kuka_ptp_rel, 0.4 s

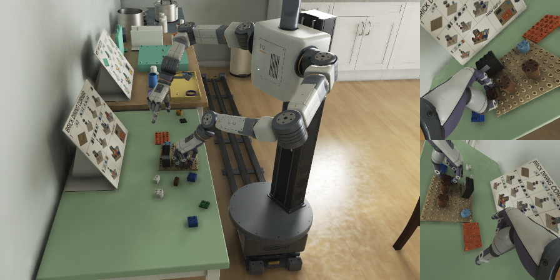R joints 65 70 -80 118 60 -48 27, 505 -250 113, 0 0 -100, 88 48 0, 71, tips 15 -12 123, 15 105 124, 6 43 75, -10 40 66, -22 39 60. L joints 73 29 -101 102 37 -52 62, 532 13 32, 0 -1 -100, -86 50 0, 26, tips 14 -26 124, 23 -67 125, 6 -67 125, -10 -43 56, -22 -42 51. Torso joints 650. Base. Camera 1144 1085 918, -47 -70 -53, -84 55 3

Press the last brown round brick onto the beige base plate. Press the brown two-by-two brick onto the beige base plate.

R: PTP_REL {A1 0.01, A2 -0.18, A3 -0.03, A4 -0.36, A5 0.19, A6 0.05, A7 -0.23}
R: GRIP(71.2)
L: PTP_REL {A1 -1.31, A2 -0.50, A3 -0.20, A4 -1.54, A5 -1.07, A6 1.01, A7 -0.04}
L: GRIP(11.5)
